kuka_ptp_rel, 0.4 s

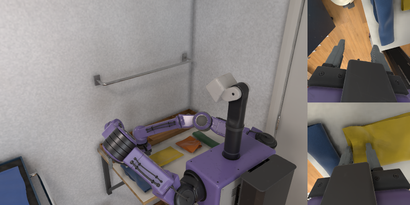R joints 105 -21 44 43 -16 -85 73, 553 102 21, -1 -3 -100, 1 -100 3, 34. L joints 156 33 16 106 -20 -75 16, 483 283 152, 0 0 -100, -49 -87 0, 64. Torso joints 679. Base. Camera -462 694 1001, 74 -49 -45, -57 -82 -3

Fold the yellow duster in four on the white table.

R: PTP_REL {A1 -1.15, A2 -0.38, A3 -0.63, A4 -0.72, A5 -0.33, A6 0.65, A7 -0.42}
L: PTP_REL {A1 -0.17, A2 -0.01, A3 0.03, A4 -0.17, A5 0.02, A6 -0.02, A7 -0.07}
